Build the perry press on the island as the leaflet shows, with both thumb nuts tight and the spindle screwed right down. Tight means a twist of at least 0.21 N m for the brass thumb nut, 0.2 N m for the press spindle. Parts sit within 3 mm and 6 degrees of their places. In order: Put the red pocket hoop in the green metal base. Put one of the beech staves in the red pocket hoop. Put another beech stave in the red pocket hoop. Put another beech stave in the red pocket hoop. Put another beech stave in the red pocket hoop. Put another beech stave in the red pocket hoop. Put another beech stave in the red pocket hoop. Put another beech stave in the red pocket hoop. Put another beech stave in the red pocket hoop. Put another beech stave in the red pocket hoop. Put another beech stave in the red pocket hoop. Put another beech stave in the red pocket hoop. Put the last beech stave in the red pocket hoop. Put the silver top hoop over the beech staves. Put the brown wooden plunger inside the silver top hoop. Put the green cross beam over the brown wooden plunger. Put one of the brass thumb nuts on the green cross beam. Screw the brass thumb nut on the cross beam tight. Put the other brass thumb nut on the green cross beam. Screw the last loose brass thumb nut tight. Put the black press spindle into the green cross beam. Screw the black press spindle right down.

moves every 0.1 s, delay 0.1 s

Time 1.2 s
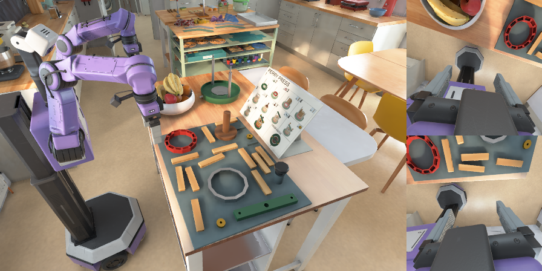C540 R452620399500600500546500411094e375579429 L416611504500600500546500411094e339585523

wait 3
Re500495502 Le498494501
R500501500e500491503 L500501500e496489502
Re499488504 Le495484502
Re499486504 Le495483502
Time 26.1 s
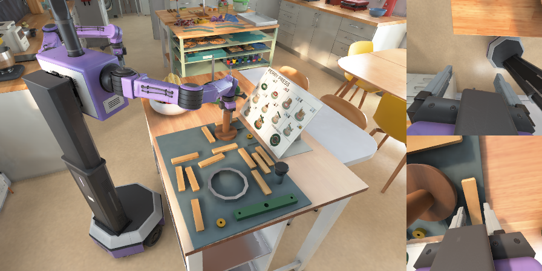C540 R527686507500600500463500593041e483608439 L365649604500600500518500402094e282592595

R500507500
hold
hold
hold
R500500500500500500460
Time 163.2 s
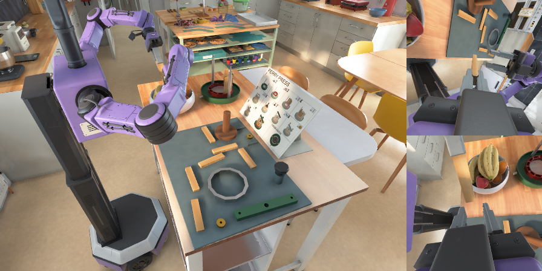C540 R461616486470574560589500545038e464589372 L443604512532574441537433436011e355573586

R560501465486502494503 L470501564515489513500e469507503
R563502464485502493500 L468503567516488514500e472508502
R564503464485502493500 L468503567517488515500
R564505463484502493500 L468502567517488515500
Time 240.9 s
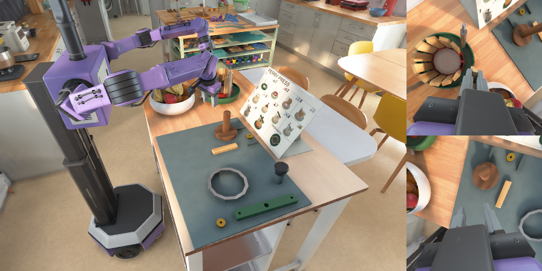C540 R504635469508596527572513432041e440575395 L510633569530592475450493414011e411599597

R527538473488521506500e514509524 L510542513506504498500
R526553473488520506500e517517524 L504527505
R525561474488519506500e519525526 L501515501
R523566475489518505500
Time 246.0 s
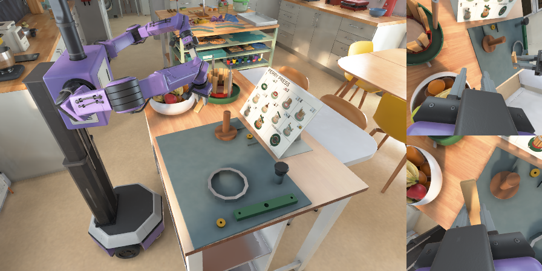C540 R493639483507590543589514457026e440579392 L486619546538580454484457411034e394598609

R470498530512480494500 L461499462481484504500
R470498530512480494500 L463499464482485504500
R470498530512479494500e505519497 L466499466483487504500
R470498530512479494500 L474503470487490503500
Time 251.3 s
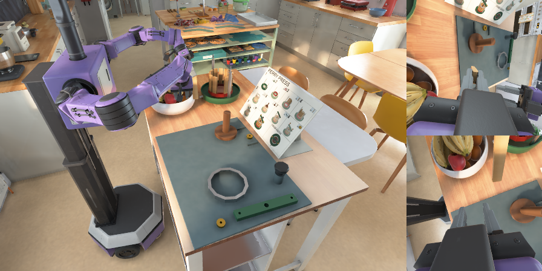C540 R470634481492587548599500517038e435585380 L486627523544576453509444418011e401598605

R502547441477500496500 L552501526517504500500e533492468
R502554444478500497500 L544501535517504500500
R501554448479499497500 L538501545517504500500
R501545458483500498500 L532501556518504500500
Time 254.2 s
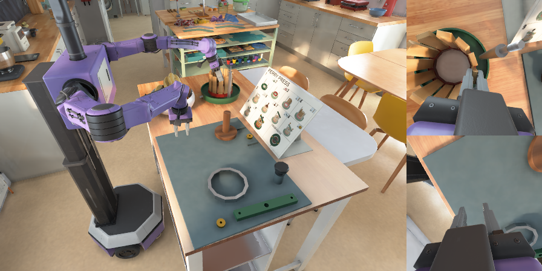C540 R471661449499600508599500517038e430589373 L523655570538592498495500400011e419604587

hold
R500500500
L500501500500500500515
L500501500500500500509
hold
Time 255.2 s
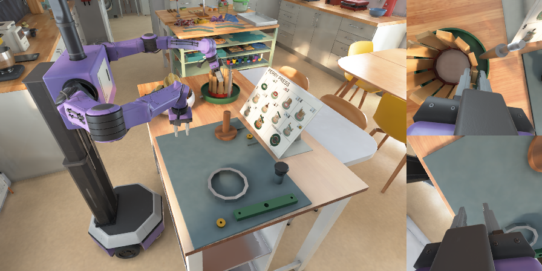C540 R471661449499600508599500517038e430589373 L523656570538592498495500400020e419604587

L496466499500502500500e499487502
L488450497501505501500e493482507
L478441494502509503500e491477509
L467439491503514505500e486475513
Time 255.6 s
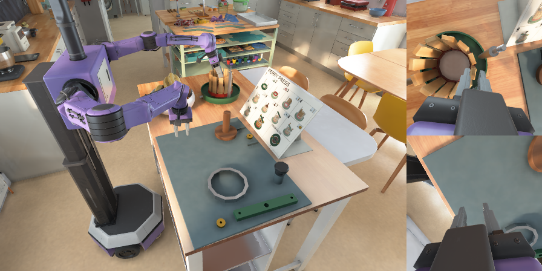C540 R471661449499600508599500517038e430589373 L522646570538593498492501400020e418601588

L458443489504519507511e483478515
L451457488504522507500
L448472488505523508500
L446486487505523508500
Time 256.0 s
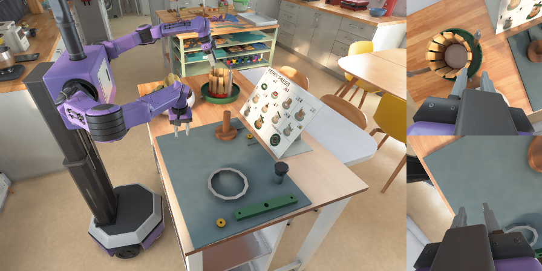C540 R471661449499600508599500517038e430589373 L509627567532595495474504404031e413593593

L446494487505523509500
L446499487505524509500e478498518
L446501487505524509500e481502516
L446501487505524509500
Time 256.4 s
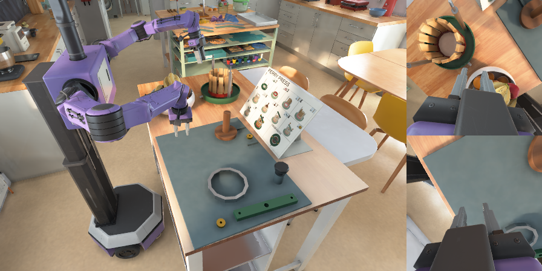C540 R471661449499600508599500517038e430589373 L491624563523597494449507414031e405590600

L446501487504523509500
L446501488505523509500
L447501488505523509500
L447501488505524509500e484498509
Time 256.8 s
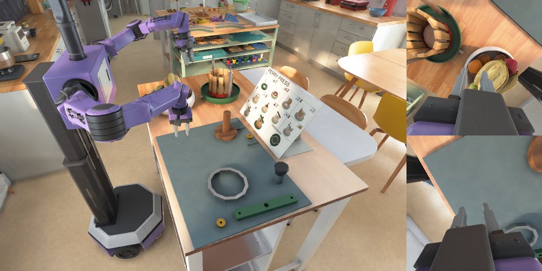C540 R471661449499600508599500517038e430589373 L474624558513599495428506431031e398590605

L450501488504523508500e486500508
L458500491504519507500
L468500493503514505500
L481500496502508504500
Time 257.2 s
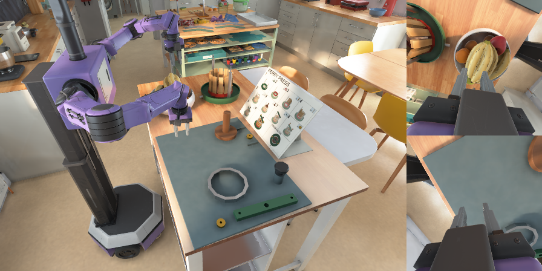C540 R471661449499600508599500517038e430589373 L457624555504600498412502452031e393590608

hold
L497501499
hold
hold
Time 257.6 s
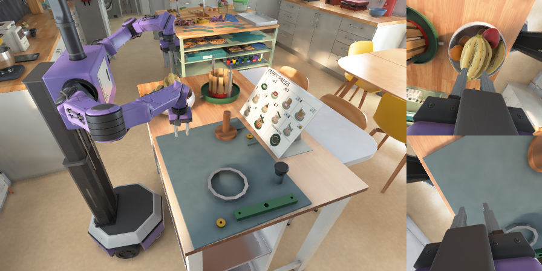C540 R471661449499600508599500517038e430589373 L452624554500600500409500459031e392589609

hold
hold
B500500495
B500500485
B500500473
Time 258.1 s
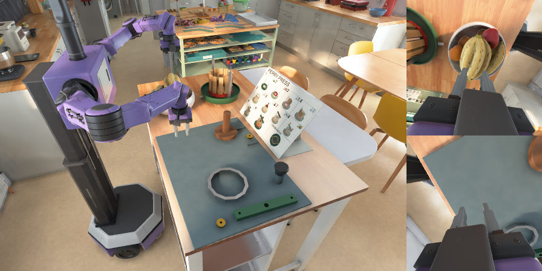C540 R470661448499600508599500516038e430589373 L453624553500600500409500459031e392589608

R500500498 L501499498 B500500462
B500500452
B500500443
B500500435
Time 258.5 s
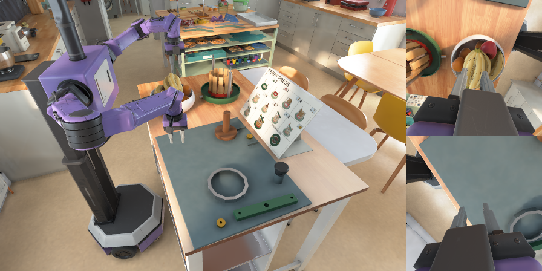C540 R466661434500600508600500505038e419589366 L460624541500600500405500470031e405589604

R499500499 B500500429
L500500499500501500500 B500500423
B500500420
B500500417
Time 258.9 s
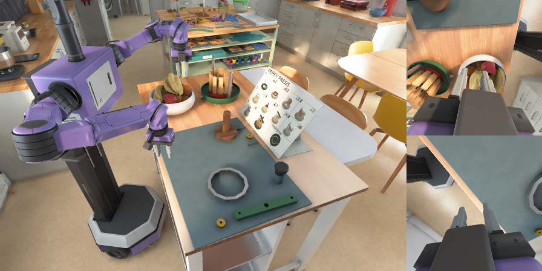C540 R453661412502600508599500484038e394589355 L470624517500600500400500491031e428589591

B500500416
B500500416
B500500419
B500500423
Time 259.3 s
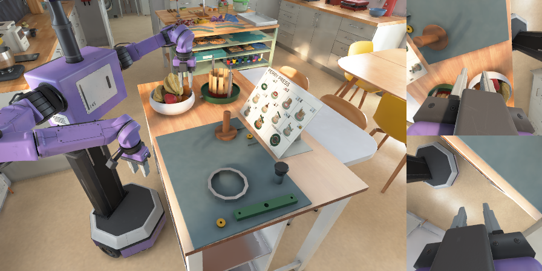C540 R434661390503600507592500461038e363589349 L475624488500600500401500516031e452589570

B500500429
B500500436
L500500501 B500500444
B500500452
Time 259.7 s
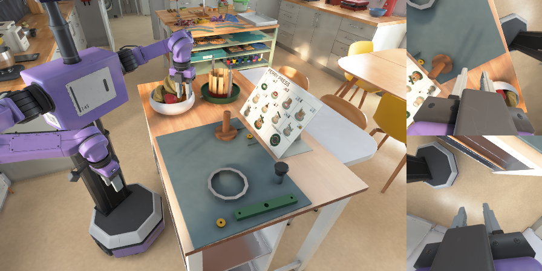C540 R414661376505600506583500444038e335589350 L474624464500600500406500535031e468589548

L500500502 B500500462
R501500501 B500500473
B500500484
R502499501 L501500502500499500500
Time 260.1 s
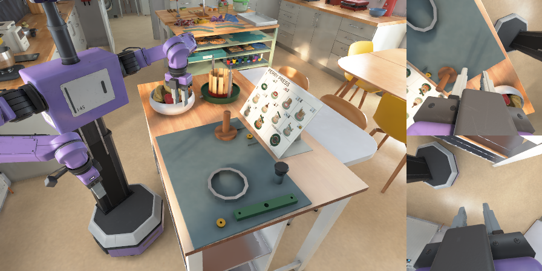C540 R403661370506600506576500436038e320589353 L471624452500600500410500544031e475589534

hold
hold
hold
hold
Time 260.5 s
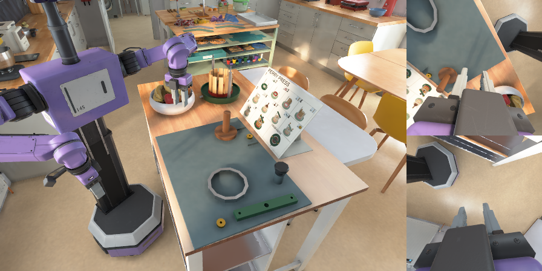C540 R403661370505600506576500435038e319589353 L472624452500600500410500544031e475589533

L504500493
L510500485
L520503471
L528508459
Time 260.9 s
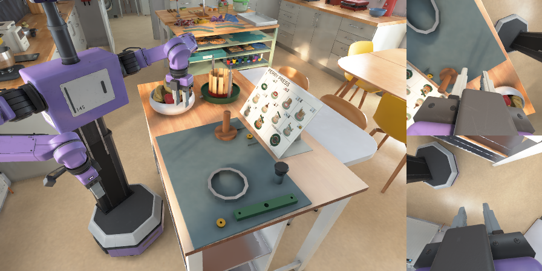C540 R403661370506600506576499435038e319589353 L473624449500600500410500544031e476589531

L533519451e506510453
L534531449e505518453
L532542452e504527453
L530548455
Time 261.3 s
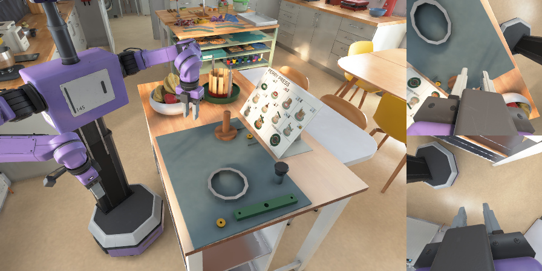C540 R403661370505600506576500435038e319589353 L484630433499600501410499544031e477591517

L529551457499501499500
L529553457
L529554457
Re499500500 L528555459e486530453
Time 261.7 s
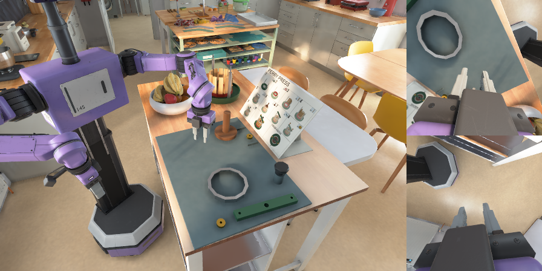C540 R403661370505600506576499435038e319589353 L494647419499600501410499544031e477599502

L524558465e484531456
L519559473e483531464
L511550484
L505535492
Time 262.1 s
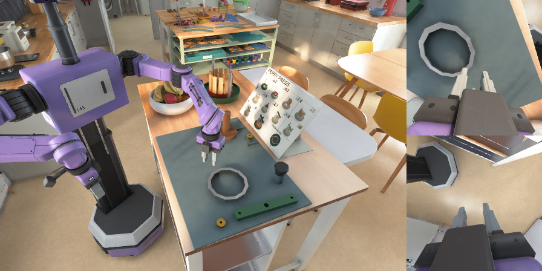C540 R403661370505600506576500435038e319589353 L502666407499600501410499544031e472609486

L502519498
hold
hold
hold
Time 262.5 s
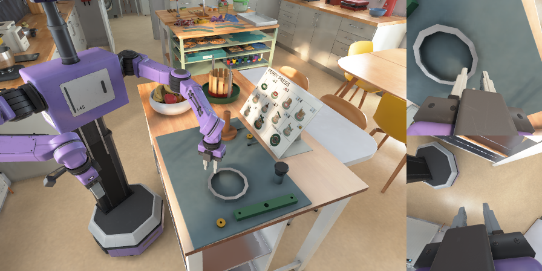C540 R403661370505600506576500435038e319589353 L503673406500600500410500544031e470613483

hold
L500505500
L499511500500501500500
L499521500
L500529500
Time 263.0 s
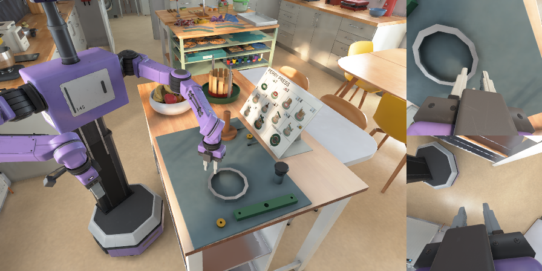C540 R403661370505600506576500435038e319589353 L503674406500600500411500545031e470614483

L500529500
L500524500
hold
L500506500
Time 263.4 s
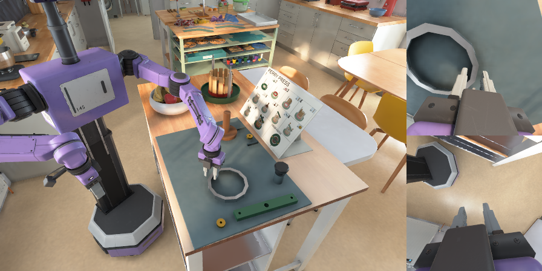C540 R403661370505600506576500435038e319589353 L502684406500600500411500545031e469617482

hold
hold
hold
L500500500500500500469
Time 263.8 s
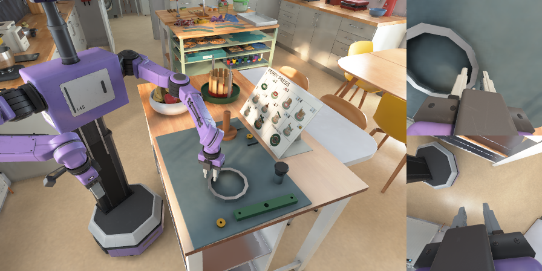C540 R403661370505600506576500435038e319589353 L502685406500600500411500545031e468618482

hold
hold
hold
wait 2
L500492500e501500502
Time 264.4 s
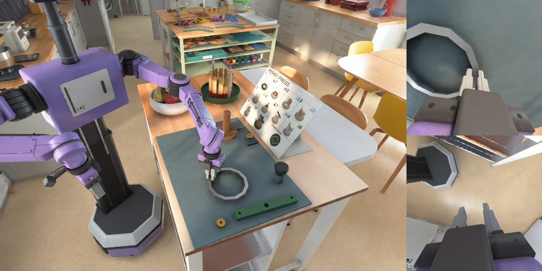C540 R403661370505600506576500435038e319589353 L502685406500600500411500545012e468618482

L500482500e503495502
L500465500e505488506
L500452500e506480504
L500451500e505478503
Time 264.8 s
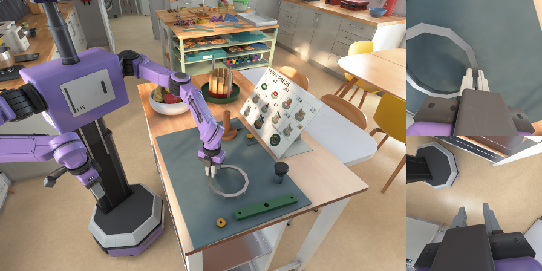C540 R403661370505600506576500435038e319589353 L502676406500600500411500545012e470615483

L500459500e503481501
L500474500e501489501
hold
hold
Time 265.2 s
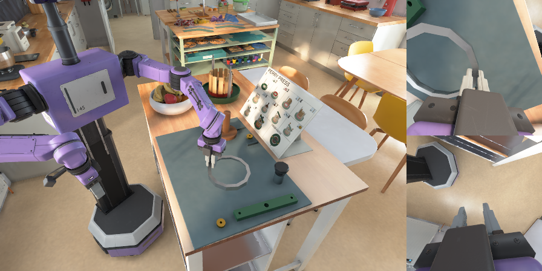C540 R403661370506600506576500435038e319589353 L502666406500600500411500545012e470610483

hold
hold
hold
B496500503
B483500511
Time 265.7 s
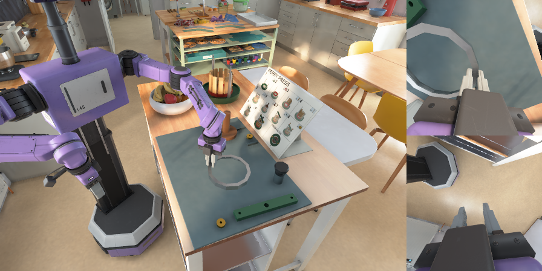C540 R403661370505600506576500435038e319589353 L503665406500600500411500545012e470610483

B469499521
L497496505 B463499526
R496496506 B468499522
B482500512
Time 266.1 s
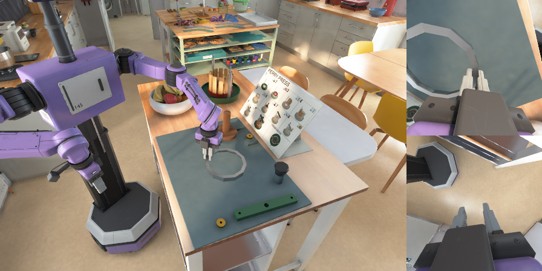C540 R401661379505600506579500439038e318589358 L499666419500600501409499541012e462610495

L503503495 B495500512
B501500523
L505504495 B501500536
L501499504 B501500537
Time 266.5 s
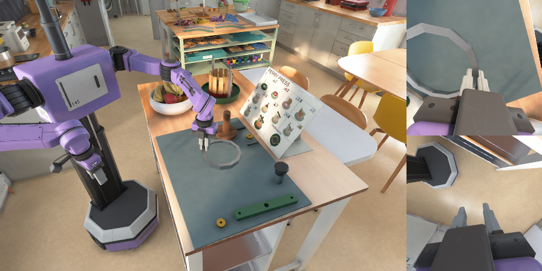C540 R402661384505600506582500443038e320589359 L497666429500600501407500537012e458610504

L498495508 B500500522
hold
L498499496
hold
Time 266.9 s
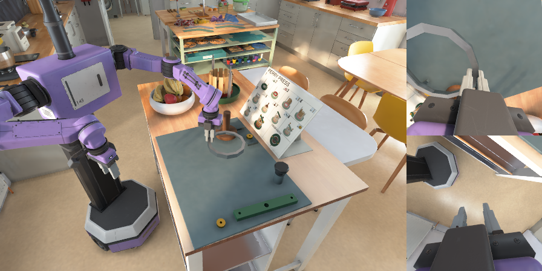C540 R410660391504600506586499449038e330589358 L502665443500600499404500530012e457610512

R500501497
R500499502
hold
hold
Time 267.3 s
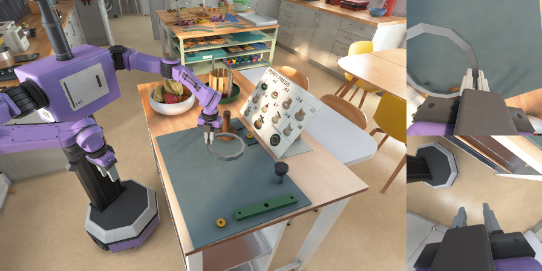C540 R409661388504600507586500448038e329589358 L502666440500600501405500530012e457610511

hold
hold
hold
hold
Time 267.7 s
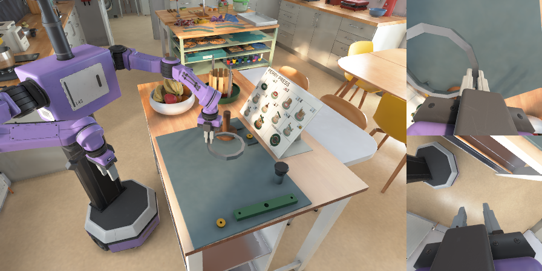C540 R409661388504600507586500449038e329589358 L501665440500600500405500530012e457610511

hold
L500491508500498500500
L501483516500495500500
L502469530500492500500
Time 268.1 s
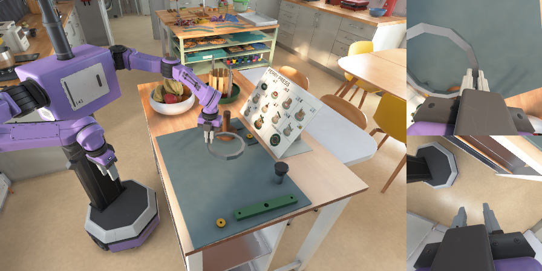C540 R409661389504600507586500449038e329589358 L501665441500600500404500530012e457610512

L503459542500489500500
L504450550500487500500e508478548
L504447553500486500500e505477547
L504447553500486500500e502477544
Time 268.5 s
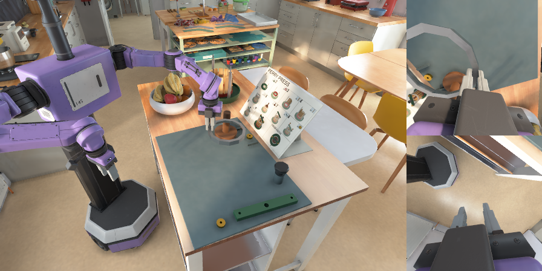C540 R409661389504600507586500449038e329589358 L503653453500600500402500519012e460604525

L504447552500486501500e498476543
L504447552500485501500
L504447553500485501500
L504450555501485500500
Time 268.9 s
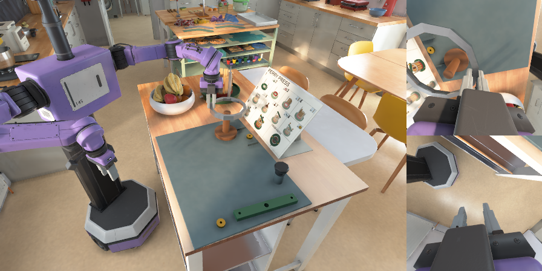C540 R409661389504600507586500449038e329589358 L504636470500600499400500502012e460596540

L504454559501484500500
L504466563501483500500e487488541
L505478567500482500500e486496544
L506490570500481500500e484502545
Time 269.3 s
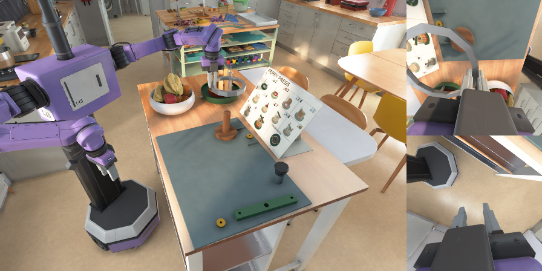C540 R409661389504600507586500449038e329589358 L505620489500600500401500484012e456589554

L506495571500480500500e483504543
L506499572501480501500e481507541
L505499571501481501500e480508538
L505500571501481500500e480509535
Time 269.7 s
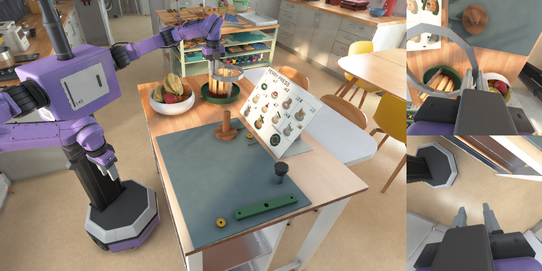C540 R409661389504600507586500449038e329589358 L507618512500600499408500462012e451590568

L505499571500481500500e480510532
L505500571500480500500
L506499571500480500500
L505500571501480500500
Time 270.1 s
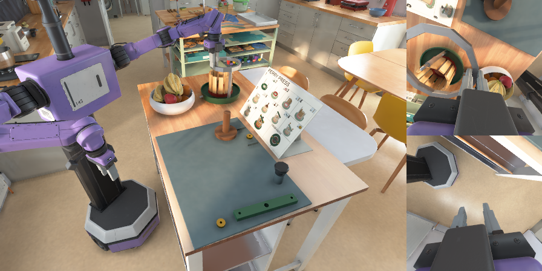C540 R409661389504600507586500449038e329589358 L509618536500600499418499442012e444593580

L505500571501481500500
L505503568501482500500
L505509562501483500500
L504523548501487500500
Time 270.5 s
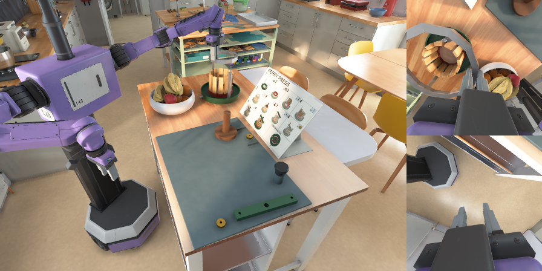C540 R409661389504600507586500449038e329589358 L511618559500600499433499426012e439596586

L502538532501491500500
L501553517
L500559507
L500552502500499499500
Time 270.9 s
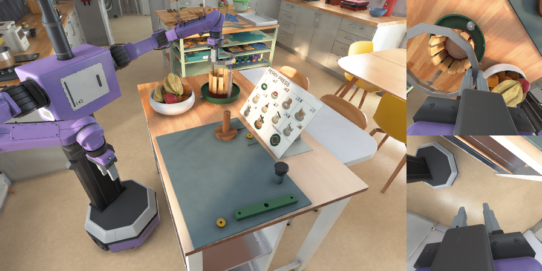C540 R409661389504600507586500449038e329589358 L512629572499600500443499418012e435600590

L500540500
L500523500
hold
hold
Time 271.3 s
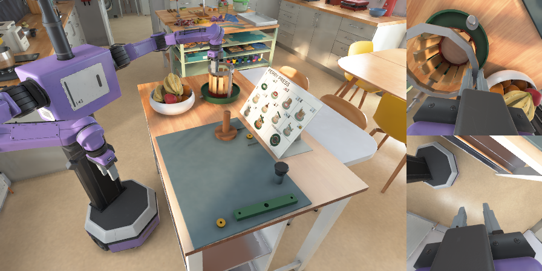C540 R409661389504600507586500449038e329589358 L512644573500600499444499417012e432604593

hold
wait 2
L499501500501500500500
L499504499
L499508499
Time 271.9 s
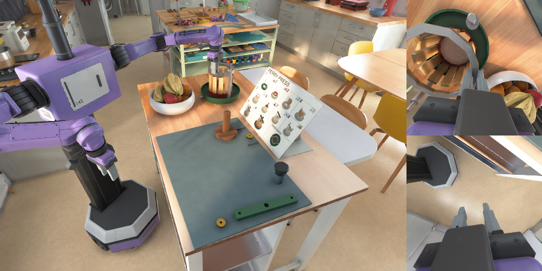C540 R409661389504600507586500449038e329589358 L512645573500600499444500417012e432604593

L500512500501500500500
L500513501
L500513500
L500509500
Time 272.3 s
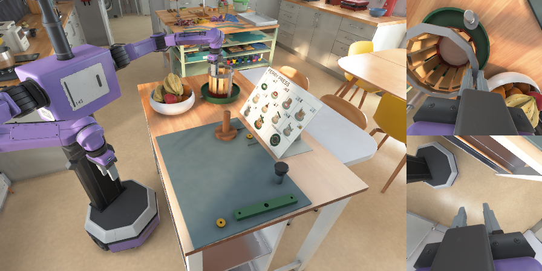C540 R409661389504600507586500449038e329589358 L512648573500600500444500417012e432604593

hold
hold
hold
L500500500500500500514
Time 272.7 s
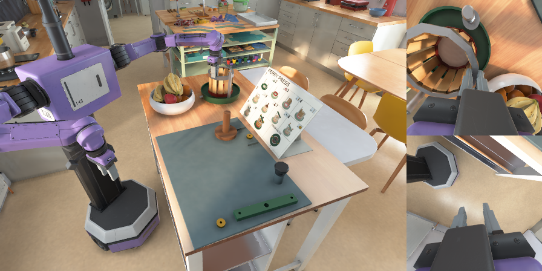C540 R409661389504600507586500449038e329589358 L512651573500600500444500417012e431605593

L500500500500500500512
hold
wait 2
L499498500
L499495499
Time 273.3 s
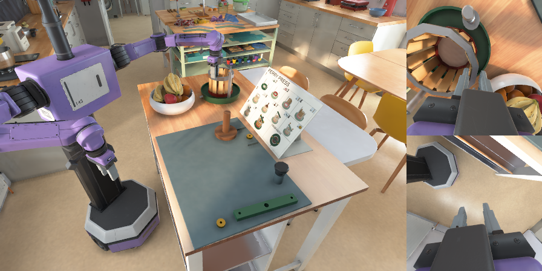C540 R409661389504600507586500449038e329589358 L512651573500600500444500417024e432605593

L500487497
L501481491
L503482477500501500500
L505489461
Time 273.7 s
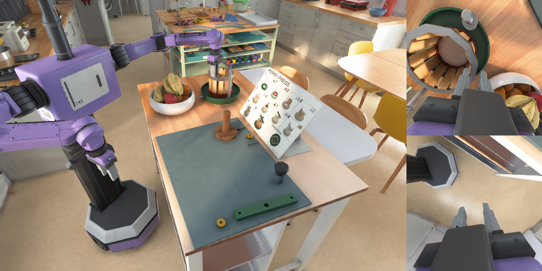C540 R409661389504600507586500449038e329589358 L512648572500600500444500417024e432604593

L507496446500502500500
L508499437500502500529
L509500432e525491475
L508500431500502500500e528492470
